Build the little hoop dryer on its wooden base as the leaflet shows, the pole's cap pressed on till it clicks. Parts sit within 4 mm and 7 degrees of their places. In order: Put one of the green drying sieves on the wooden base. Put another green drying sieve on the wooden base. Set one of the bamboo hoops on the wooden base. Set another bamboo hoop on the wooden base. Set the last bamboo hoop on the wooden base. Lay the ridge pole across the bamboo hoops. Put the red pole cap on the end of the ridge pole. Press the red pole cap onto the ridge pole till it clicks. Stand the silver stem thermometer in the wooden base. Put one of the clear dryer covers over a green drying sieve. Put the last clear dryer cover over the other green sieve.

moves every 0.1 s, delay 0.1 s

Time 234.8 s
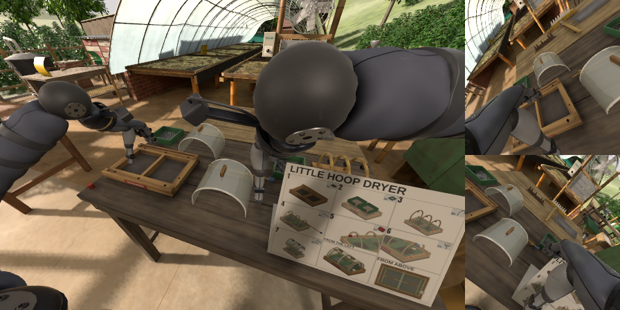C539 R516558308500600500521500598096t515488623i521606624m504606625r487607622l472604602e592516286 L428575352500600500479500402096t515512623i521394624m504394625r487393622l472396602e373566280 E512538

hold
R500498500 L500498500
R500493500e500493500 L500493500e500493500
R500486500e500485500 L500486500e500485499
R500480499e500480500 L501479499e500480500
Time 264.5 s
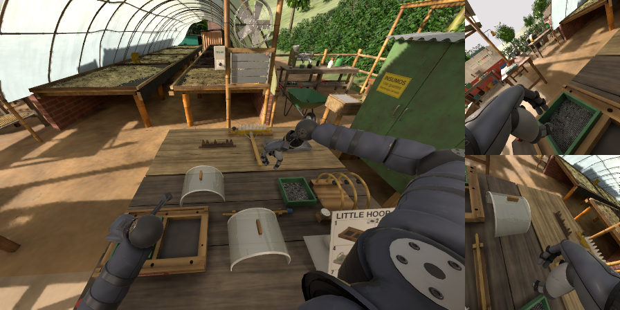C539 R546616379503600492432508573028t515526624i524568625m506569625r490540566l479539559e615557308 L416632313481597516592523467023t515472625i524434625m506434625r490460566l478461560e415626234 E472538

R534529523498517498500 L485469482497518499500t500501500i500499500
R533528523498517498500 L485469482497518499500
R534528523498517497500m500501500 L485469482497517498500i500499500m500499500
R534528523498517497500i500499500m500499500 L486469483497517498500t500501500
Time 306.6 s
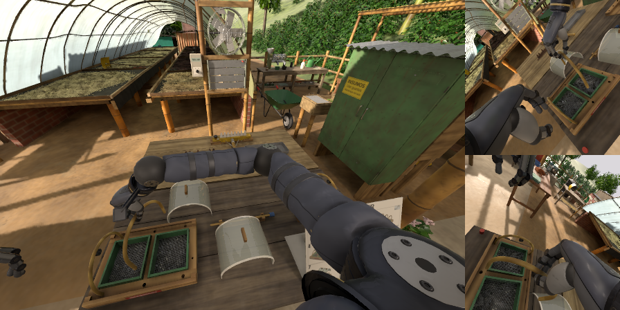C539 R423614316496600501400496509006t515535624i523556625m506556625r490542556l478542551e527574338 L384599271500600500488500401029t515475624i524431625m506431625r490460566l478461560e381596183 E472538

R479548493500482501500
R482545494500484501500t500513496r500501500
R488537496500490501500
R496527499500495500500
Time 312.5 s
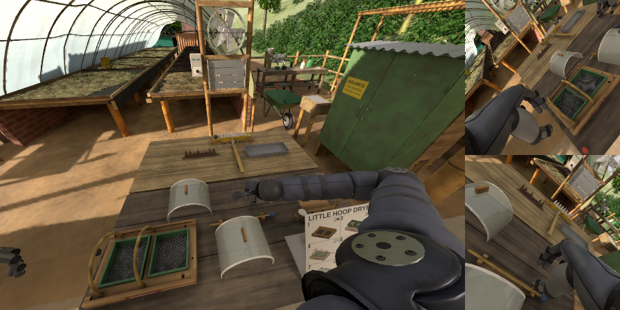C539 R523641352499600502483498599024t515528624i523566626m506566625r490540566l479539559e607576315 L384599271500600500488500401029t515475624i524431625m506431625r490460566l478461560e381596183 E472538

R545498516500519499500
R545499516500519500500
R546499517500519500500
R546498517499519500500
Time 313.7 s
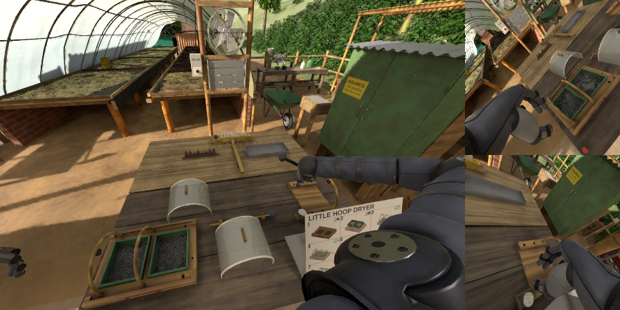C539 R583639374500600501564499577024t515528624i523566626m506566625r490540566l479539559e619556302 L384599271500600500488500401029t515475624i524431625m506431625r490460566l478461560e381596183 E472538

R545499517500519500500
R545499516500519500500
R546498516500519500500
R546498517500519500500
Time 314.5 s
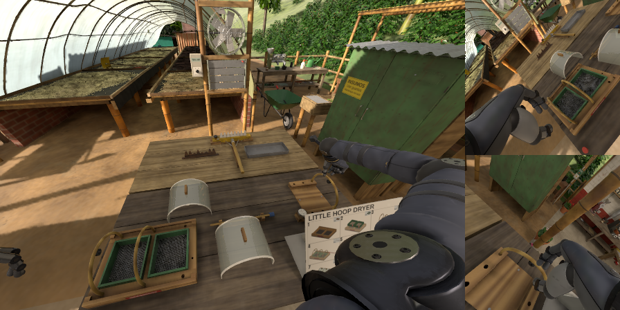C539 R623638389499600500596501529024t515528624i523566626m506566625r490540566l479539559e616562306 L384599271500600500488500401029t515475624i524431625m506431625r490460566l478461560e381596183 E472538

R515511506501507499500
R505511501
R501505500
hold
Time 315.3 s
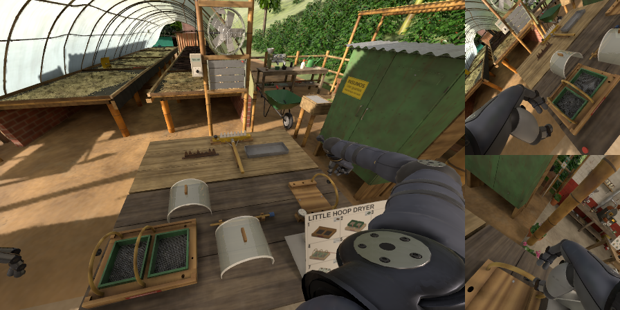C539 R632643392500600501599500517024t515528624i523566626m506566625r490540566l479539559e612567311 L384599271500600500488500401029t515475624i524431625m506431625r490460566l478461560e381596183 E472538

R500519500
R500517500
R500513499t500504500i500495500m500496500
R500508499t500505500m500495500
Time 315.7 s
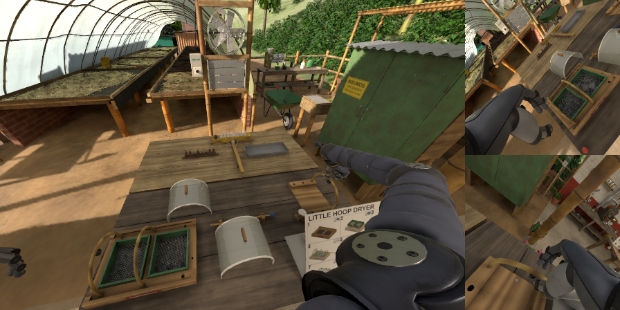C539 R632651392500600500599500517024t515528624i523566626m506566625r490540566l479539559e610571312 L384599271500600500488500401029t515475624i524431625m506431625r490460566l478461560e381596183 E472538

Ri500494500m500495500
Rt500504500i500494500m500495500
Rt500504500i500494500m500495500
Rt500504500i500494500m500495500
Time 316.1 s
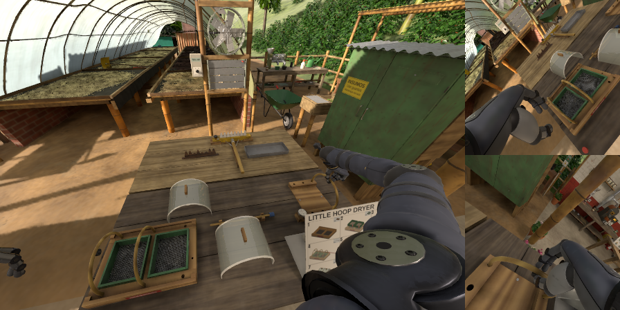C539 R632653392500600501599500517012t515533624i523559626m506560625r490540566l479539559e609572313 L384599271500600500488500401029t515475624i524431625m506431625r490460566l478461560e381596183 E472538

Rt500499500i500498499m500495500
Rt500502499i500497499m500499499
Rt501509497i499496498m500498498r500500499l500500499
Rt501515496i499494498m500497498r500500497l500500497
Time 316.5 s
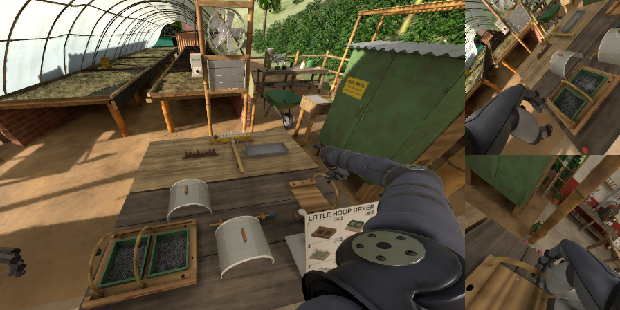C539 R632653392500600501599499517009t515532625i524556626m506556626r490540566l479539559e609572313 L384599271500600500488500401029t515475624i524431625m506431625r490460566l478461560e381596183 E472538

Rt501517495i498492497m500494497l501500497
R500498500t501515495r500500497
R500488500r500500497l501501498
R499477500500499500500r500500497l500500498
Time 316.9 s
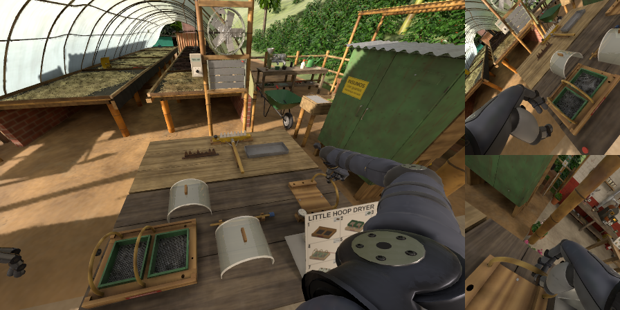C539 R632653392500600501599499517006t515535624i524556626m507556625r490540563l479539557e609572313 L384599271500600500488500401029t515475624i524431625m506431625r490460566l478461560e381596183 E472538

R498470499500498500500r500500497l500500498
R496466498500497500500r500500497l500500498
R490461496500492500500
R484457494500487500500r500501498l500501498
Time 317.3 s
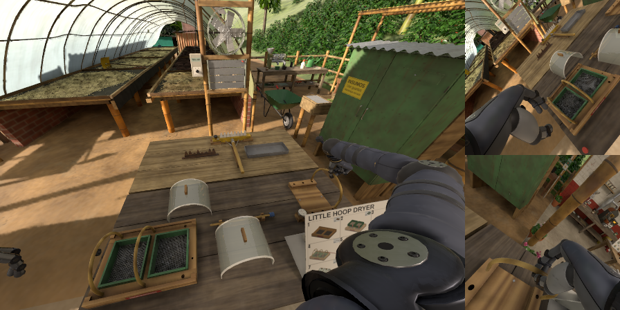C539 R631641391501600501598499520006t515535624i524556626m507556625r491540560l479539554e613565310 L384599271500600500488500401029t515475624i524431625m506431625r490460566l478461560e381596183 E472538

R480453492500484500500
R478451490500482500500
R477450490500481500500t502514495r499501499l500501499
R476451490499481501500
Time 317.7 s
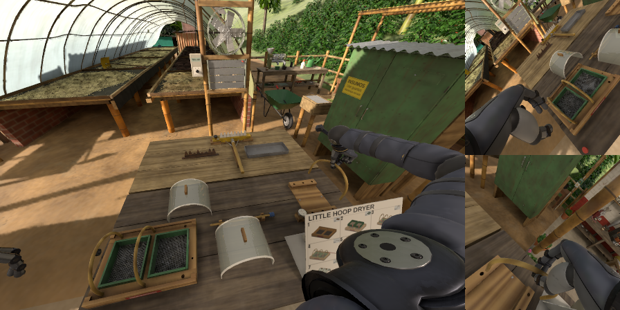C539 R623621388501600501591498542006t515535624i524556626m507556625r491541558l479540552e620554300 L384599271500600500488500401029t515475624i524431625m506431625r490460566l478461560e381596183 E472538

R476452491499482501500
R475453491500482500500r500501499l500501499
R473457489500481500500e506491483
R470462488500481500500
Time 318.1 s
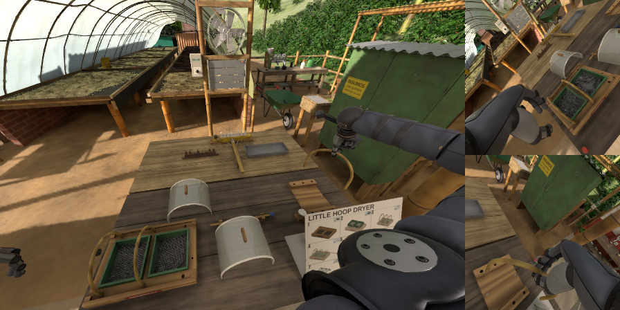C539 R612599384501600501576498565006t515536624i524556626m507556625r490542557l478542551e624545292 L384599271500600500488500401029t515475624i524431625m506431625r490460566l478461560e381596183 E472538

R467469487500481501500
R464474485500481501500
R460479484500481500500
R457485483500481500500
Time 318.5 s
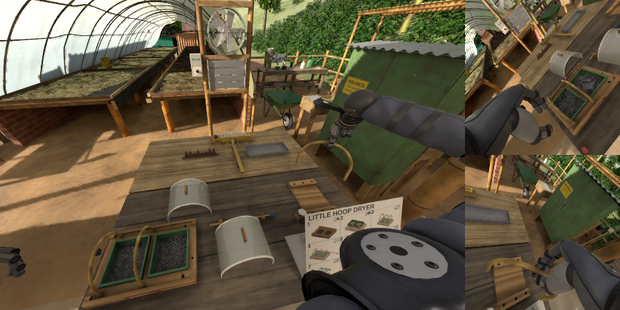C539 R598585378500600502554498584006t515536624i524556626m507556625r490542556l478542551e625542286 L384598271500600500488500401029t515475624i524431625m506431625r490460566l478461560e381596183 E472538

R454491482500481501500
R451495481500482501500
R449498480500482501500
R449499480500481500500
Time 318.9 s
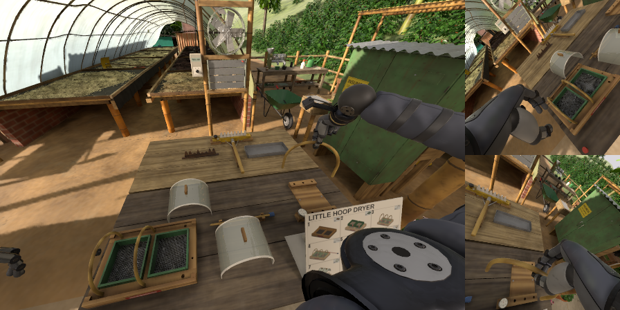C539 R578580370500600502528498596006t515536624i524556626m507556625r490542556l478542551e625543286 L384598271500600500488500401029t515475624i524431625m506431625r490460566l478461560e381596183 E472538

R449500480500481500500
R448500480500481501500
R448500479500481501500
R449500479499481500500
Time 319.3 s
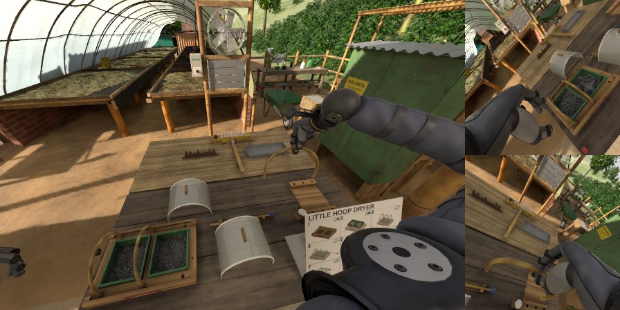C539 R555580361499600503500497600006t515536624i524556626m507556625r490542556l478542551e623547293 L384599271500600500488500401029t515475624i524431625m506431625r490460566l478461560e381596183 E472538

R448500480499481500500
R448500480500481501500e477523538
R448500480500481501500e473521537
R448500479500481500500
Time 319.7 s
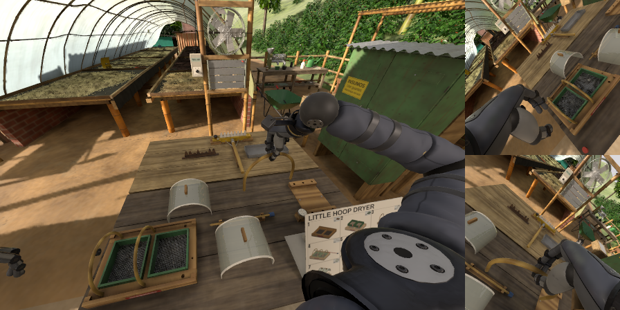C539 R532580352499600502471497596006t515536624i524556626m507556625r490542556l478542551e615557308 L384599271500600500488500401029t515475624i524431625m506431625r490460566l478461560e381596183 E472538

R448500479500481500500
R448500479500481500500
R448500480500482501500
R449501480500482501500
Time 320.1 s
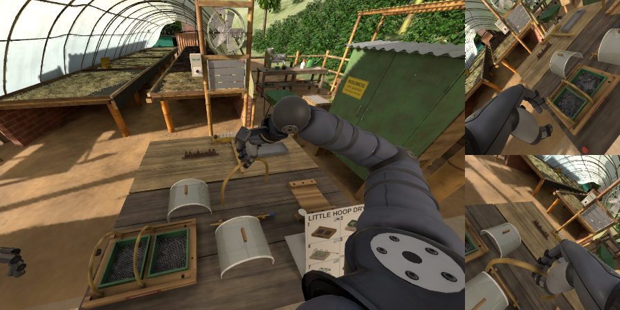C539 R510580343498600502445497583006t515536624i524556626m507556625r490542556l478542551e598566325 L384599271500600500488500401029t515475624i524431625m506431625r490460566l478461560e381596183 E472538

R451503480500481500500t503514496r500501499
R453507480500481500500
R456513482500481501500
R460518484501481501500
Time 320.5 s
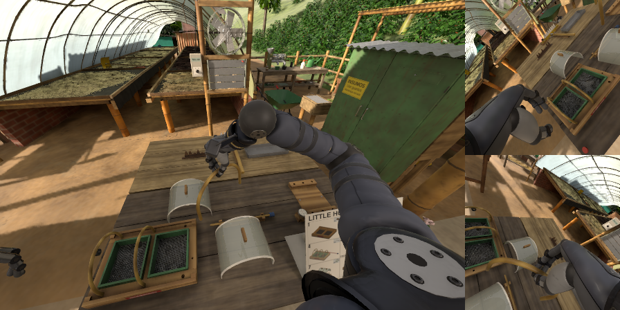C539 R488582335498600501424498565006t515535624i524556626m507556625r490543556l478542550e577571335 L384599271500600500488500401029t515475624i524431625m506431625r490460566l478461560e381596183 E472538

R464524485500481501500e476514503
R466529486500482501500
R469535488500482501500
R472540489500481501500
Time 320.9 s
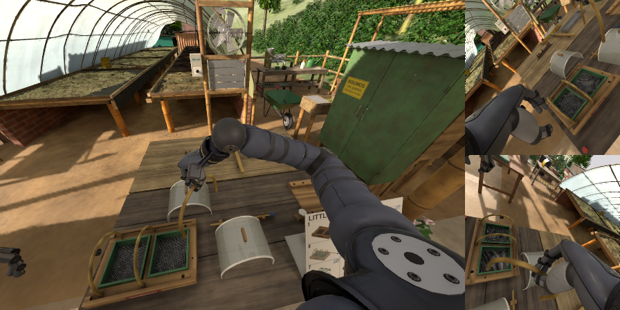C539 R471592328497600501409497540006t516535624i524556626m507556625r490543555l478542550e566577337 L384599271500600500488500401029t515475624i524431625m506431625r490460566l478461560e381596183 E472538

R475545490500481501500
R477549491500481501500
R478550491500481501500
R478550491500482501500
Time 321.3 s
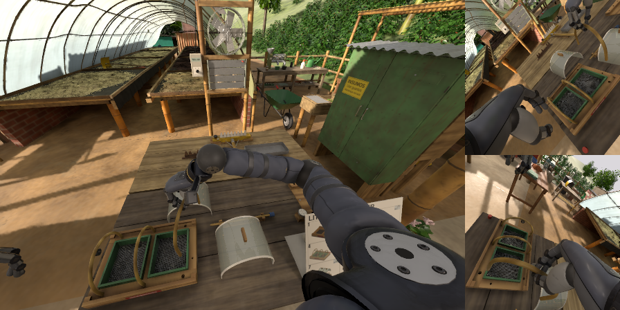C539 R459611323497600500401497512006t516535624i524556626m507556625r490543555l478542550e560588335 L384599271500600500488500401029t515475624i524431625m506431625r490460566l478461560e381596183 E472538

R479548491500483501500
R481545492500484501500
R488536495500489501500
R495526498500495500500
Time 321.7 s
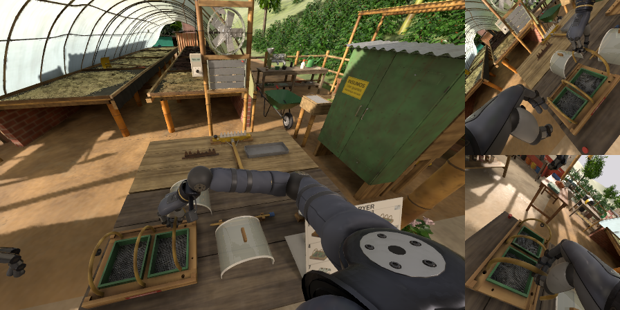C539 R450632319496600499401496486006t516535624i524556626m507556625r490543555l478542550e554597331 L384599271500600500488500401029t515475624i524431625m506431625r490460566l478461560e381596183 E472538

R499513500
hold
hold
hold
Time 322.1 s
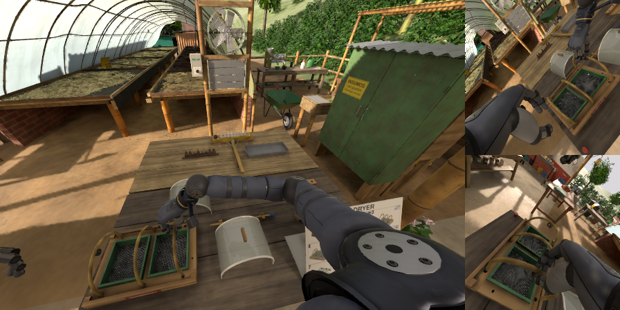C539 R448639319496600499402496481006t516535624i524556626m507556625r490543555l478542550e552599330 L384599271500600500488500401029t515475624i524431625m506431625r490460566l478461560e381596183 E472538

hold
R501508500
R502515501498501500500
R501515501
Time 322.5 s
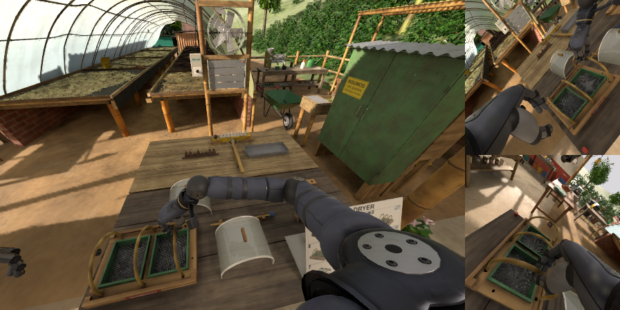C539 R448641319496600498402496482006t516535624i524556626m507556625r490543555l478542550e553600329 L384599271500600500488500401029t515475624i524431625m506431625r490460566l478461560e381596183 E472538

R500511500
R500511500
R500513500
R500515499
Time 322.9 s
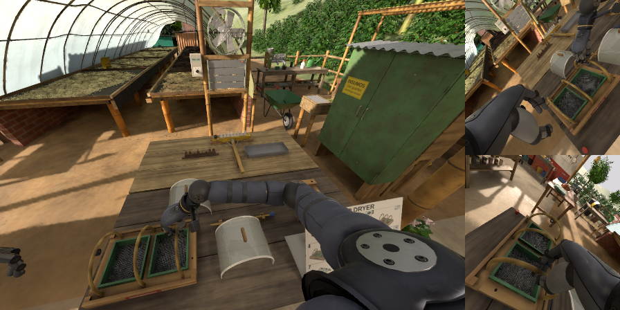C539 R448647319496600497402496482006t516535624i524556626m507556625r490543555l478542550e553602328 L384599271500600500488500401029t515475624i524431625m506431625r490460566l478461560e381596183 E472538

R501515499e500502498
R501509500
hold
hold
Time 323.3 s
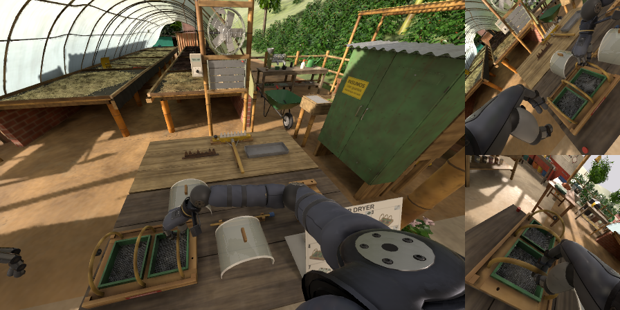C539 R449652319496600497402496482006t516535624i524556626m507556625r490543555l478542550e553604327 L384599271500600500488500401029t515475624i524431625m506431625r490460566l478461560e381596183 E472538

hold
Rt501507498i500496499m499497499
R500500500500499500500t500501500i500499500m500499500
Rt500499500i500501500m500501500
R500500500500500500500t500497500i499503500m500503500
Rt500497500i500504500m500504500
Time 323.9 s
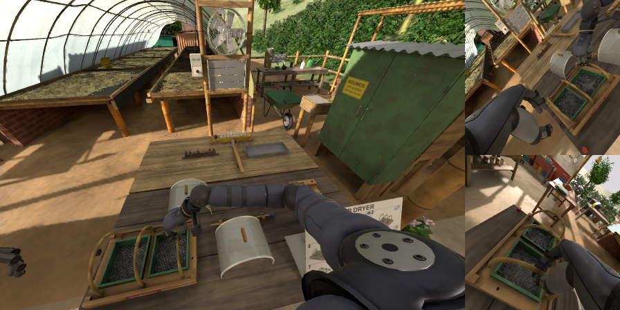C539 R449652319496600497402496482009t515533625i524557626m506557625r490543555l478542550e553603327 L384599271500600500488500401029t515475624i524431625m506431625r490460566l478461560e381596183 E472538

Rt500494500i500508500m500507500r500499502l500499501
Rt500496500r500498506l501498505
Rr500499504l500498504
Rr500497504l501499505
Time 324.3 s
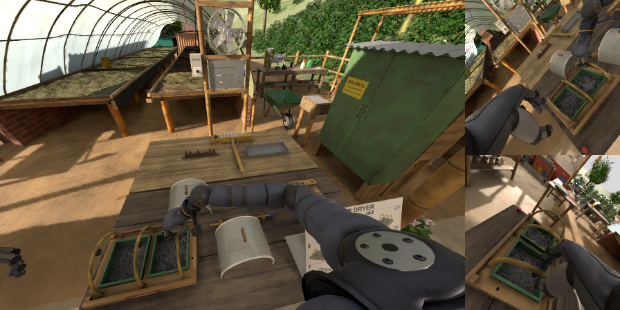C539 R449652319496600497402496482021t515528625i524565626m506564625r490541559l478540553e553604327 L384599271500600500488500401029t515475624i524431625m506431625r490460566l478461560e381596183 E472538

Rr500498504l500499504
Ri500500499l501499504
R500498500l500500502
R500489501r500500502l500500501
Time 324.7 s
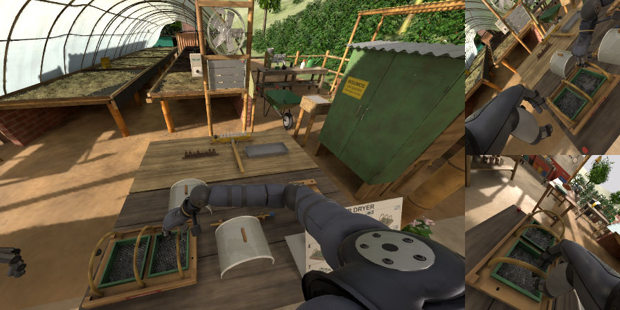C539 R449652319496600497402496482022t515528625i524565625m506565625r490539564l479539558e553604327 L384599271500600500488500401029t515475624i524431625m506431625r490460566l478461560e381596183 E472538

R502481502500501500500r500501501l500500501
R510483505499505498500r500501501
R518490510498509496500r500501501
R526496514498513495500
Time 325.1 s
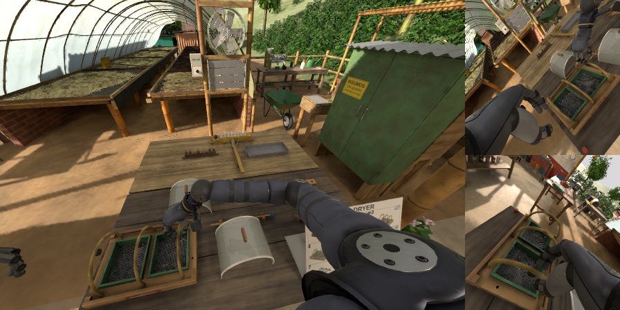C539 R452646321498600496401497487022t515528625i524565625m506565625r490540565l478539560e555601328 L384599271500600500488500401029t515475624i524431625m506431625r490460566l478461560e381596183 E472538

R532501517498516494500
R534503518497518494500
R534503519497518494500
R534503519497517493500
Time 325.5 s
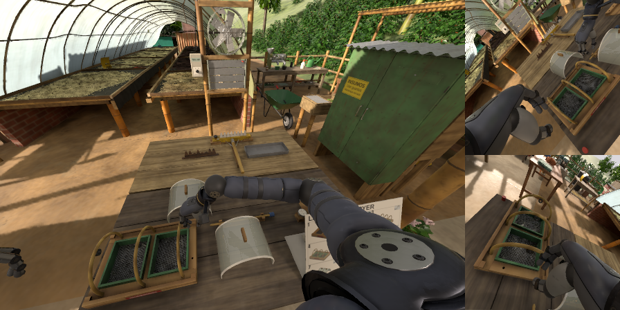C539 R465646328505600492401505512022t515528625i524565625m506565625r490540566l478539560e565599328 L384599271500600500488500401029t515475624i524431625m506431625r490460566l478461560e381596183 E472538

R533503518497517493500
R533503518498517493500
R534503519498517493500
R534503519497517494500
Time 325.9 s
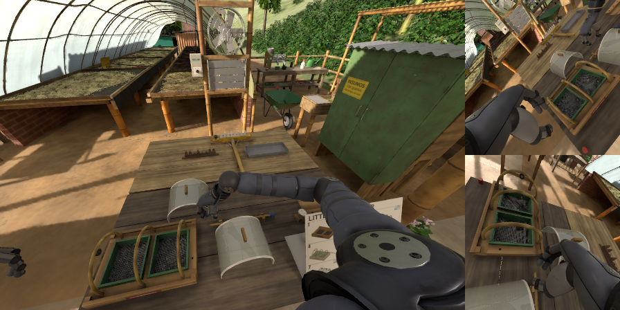C539 R480647336512598486408516536022t515528625i524565625m506565625r490540566l478539560e576596326 L384599271500600500488500401029t515475624i524431625m506431625r490460566l478461560e381596183 E472538

R534503519497517494500
R534503519497517493500
R533503519498517493500
R534503518498518493500e516488497
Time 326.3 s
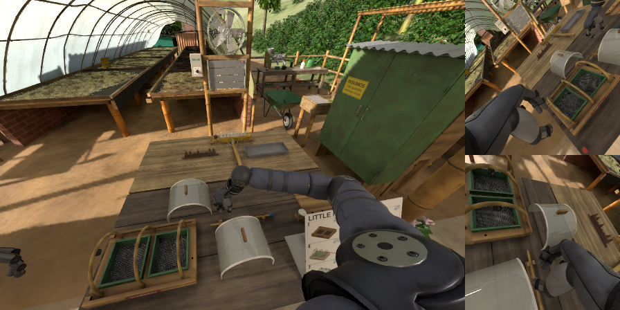C539 R495648344516596478423526558022t515528625i524565625m506565625r490540566l478539560e584593324 L384599271500600500488500401029t515475624i524431625m506431625r490460566l478461560e381596183 E472538

R534503518497518494500
R533504518497517494500
R531506517497517494500
R526512515497517494500
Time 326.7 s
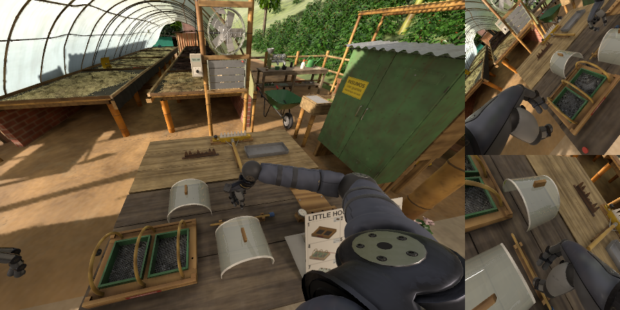C539 R510650351518593469444535575022t515528625i524565625m506565625r490540566l478539560e591588322 L384599271500600500488500401029t515475624i524431625m506431625r490460566l478461560e381596183 E472538

R520518512496517495500
R512526508495517496500
R507532504495517496500
R503535502495517497500
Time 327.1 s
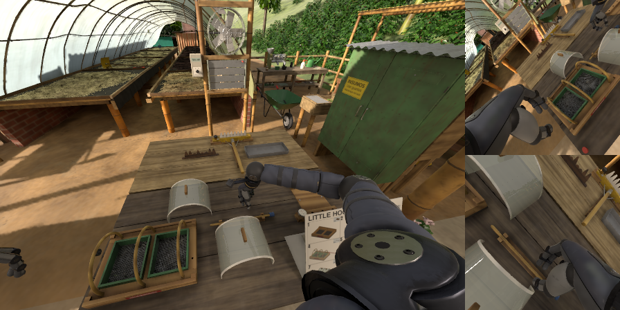C539 R518659356514590458467544584022t515528625i524565625m506565625r490540566l478539560e592590321 L384599271500600500488500401029t515475624i524431625m506431625r490460566l478461560e381596183 E472538

R501534501495515498500
R500529500497509498500
R500522500499504499500
R500512500
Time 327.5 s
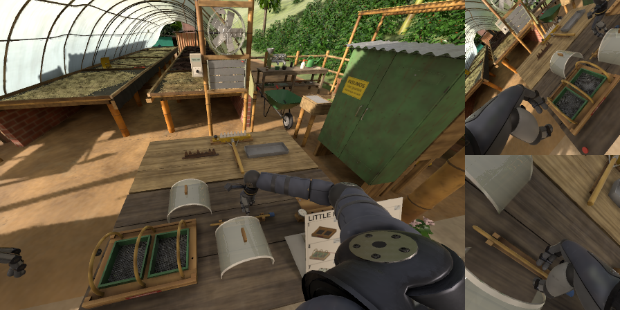C539 R518673356509586451484550585022t515528625i524565625m506565625r490540566l478539560e586596320 L384599271500600500488500401029t515475624i524431625m506431625r490460566l478461560e381596183 E472538

R500504500
hold
hold
R500507502
R499516504
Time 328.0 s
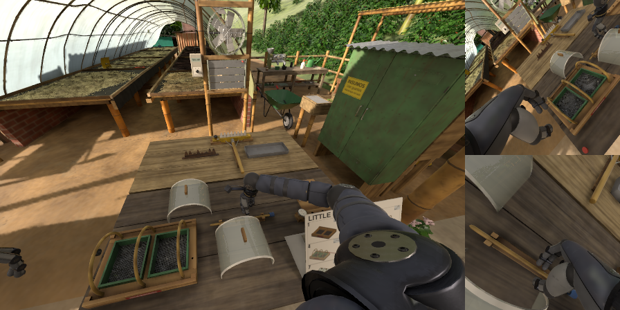C539 R518675356509586451485550585022t515528625i524565625m506565625r490540566l478539560e585598320 L384599271500600500488500401029t515475624i524431625m506431625r490460566l478461560e381596183 E472538

R499520503e492506501
R499519501
R501516498
R501513495t500505500i500497500m500496500
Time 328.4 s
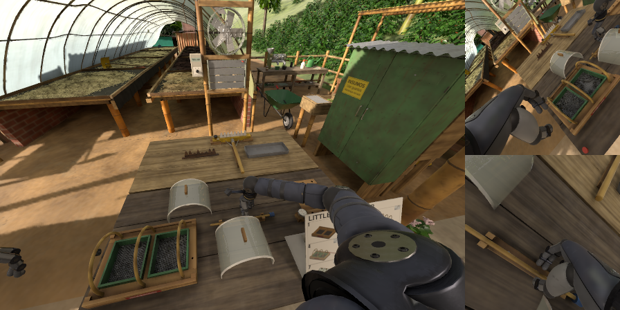C539 R518682357509586450485550585022t515528625i524565625m506565625r490540566l478539560e583600320 L384599271500600500488500401029t515475624i524431625m506431625r490460566l478461560e381596183 E472538

R501507496t500506500i500496500m500495500
Rt500506500m500495500
R500500500t500505500i500496500m500495500
Rt500505500i500496500m500495500
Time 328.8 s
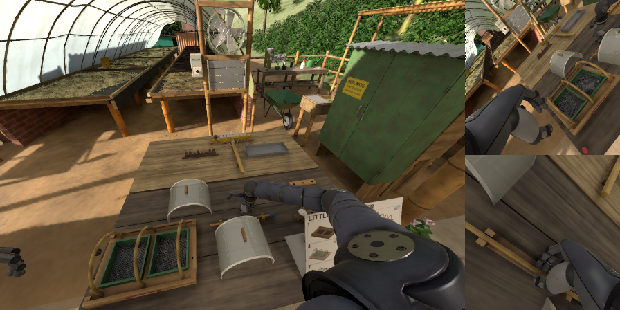C539 R518686356509586451485550585013t515533625i524562625m506560625r490540566l478539560e582602319 L384599271500600500488500401029t515475624i524431625m506431625r490460566l478461560e381596183 E472538

Rt500505500i500496500m500495500
Rt500500499i500496500m500500499
Ri500496500m500500499
Rt500504499i499500500m500498499
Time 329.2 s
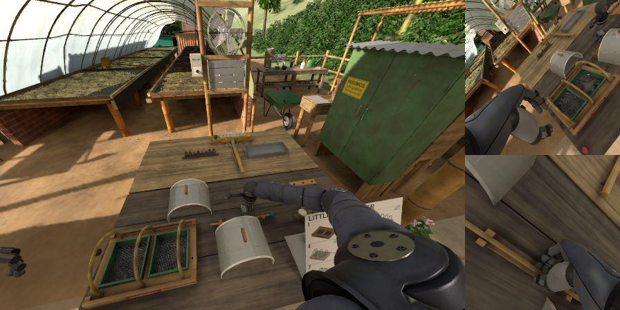C539 R518686356509587451485550585007t515535625i524558625m507557626r490540566l478539560e582602319 L384599271500600500488500401029t515475624i524431625m506431625r490460566l478461560e381596183 E472538

Rt500510498i499499499m499495499r500500499l501500499
Rt501515496i499496498m499493498r500500497l501500497
R500498500t502518494i499494497m499492496
R501489500t502516494i499494498r500500497l501500497
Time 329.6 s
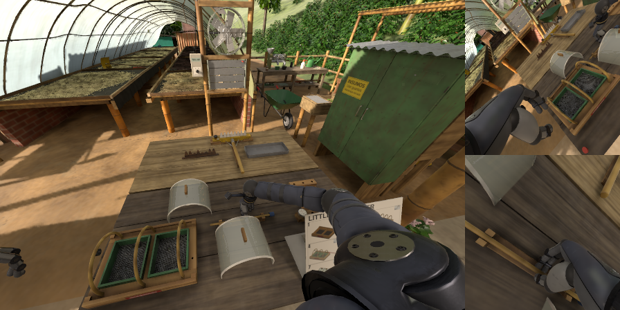C539 R518686356509587451485550585005t515537625i523557625m506557626r490540565l479539558e582602319 L384599271500600500488500401029t515475624i524431625m506431625r490460566l478461560e381596183 E472538

R500477500r500500497l501500497
R500466500501500500500t501515495
R500458500502500500500i499493497r500500497l500500498
R500451499503500500500
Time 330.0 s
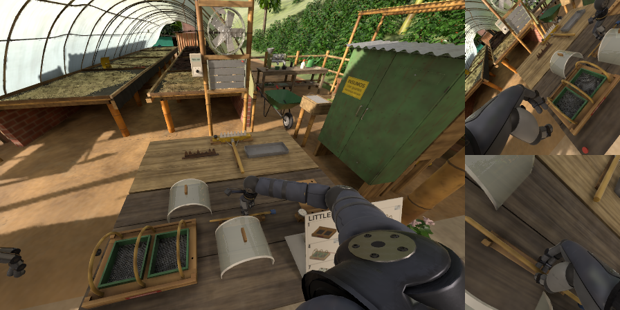C539 R518677355509587451485549586005t515538624i524558625m506557625r491540561l480539555e585598320 L384599271500600500488500401029t515475624i524431625m506431625r490460566l478461560e381596183 E472538

R499447499503500499500i499493498r499501497l500501498
R498449496504500499500e509480506
R495454492506500499500e507482505
R492463485508500499500r500501499l500501499
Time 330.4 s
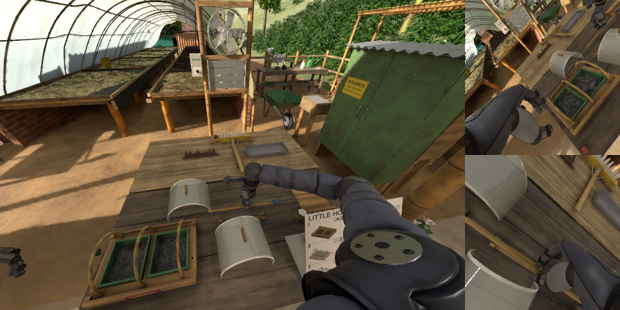C539 R518655355509590457485544588005t515537625i524557625m506557625r490541558l479540552e591590322 L384599271500600500488500401029t515475624i524431625m506431625r490460566l478461560e381596183 E472538

R488472479511500498500
R484482472513500497500
R480490467515500497500r500501499l500501499
R478496463517500497500
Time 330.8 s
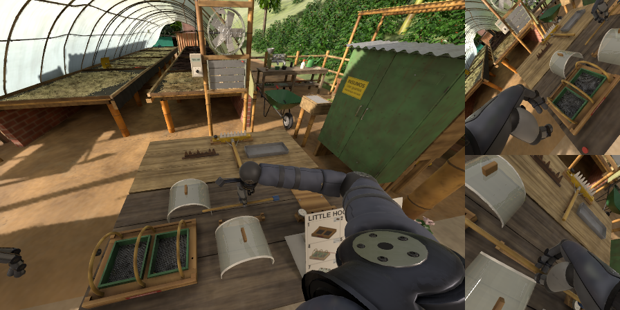C539 R513642347512595472486529595005t515537625i524557625m506557625r490541557l478541552e591588323 L384599271500600500488500401029t515475624i524431625m506431625r490460566l478461560e381596183 E472538

R478500462518500497500
R481509467516500498500
R484516476512501498500
R485517486506500499500
